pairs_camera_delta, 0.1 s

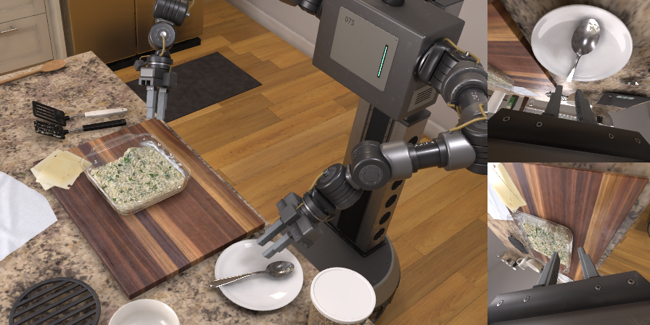R -237 -129 1532, -9 99 5, 45 -1 89, 36. L 49 182 1231, -72 64 27, 34 66 -67, 25. Camera 1955, 8 -75 -66

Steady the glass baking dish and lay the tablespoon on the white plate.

R: position x=+2 y=-23 z=+6 rotation rx=+0.1 ry=+0.0 rz=-0.2 | L: position x=+11 y=-25 z=-14 rotation rx=+0.1 ry=+0.2 rz=-0.1
